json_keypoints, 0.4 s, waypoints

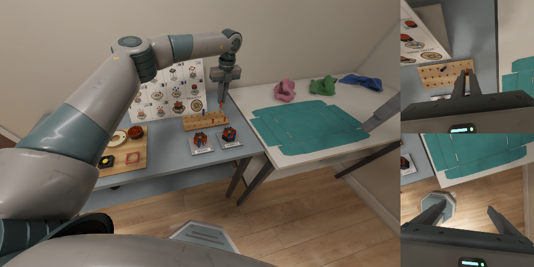R 447 -434 264, 0 0 -100, 0 -100 0, 128. L 724 15 102, 1 0 -100, 41 -91 0, 11. Base. Head 11 49. Camera 132 12 511, 64 13 -75, 19 -98 0
{"right": {"points": [447.2, -434.8, 384.4, 446.9, -360.5, 264.6, 446.9, -508.5, 264.2]}, "left": {"points": [723.1, 14.8, 222.3, 730.2, 1.0, 102.3, 717.6, 29.3, 102.3]}, "base": [0.0, 0.0, 0.000], "head": [0.189, 0.851]}

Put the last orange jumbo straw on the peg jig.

{"right": {"points": [446.6, -433.9, 384.7, 446.4, -359.8, 264.8, 446.5, -507.8, 264.6]}, "left": {"points": [569.8, 52.4, 233.2, 575.8, 39.8, 113.3, 564.6, 65.0, 113.2]}}
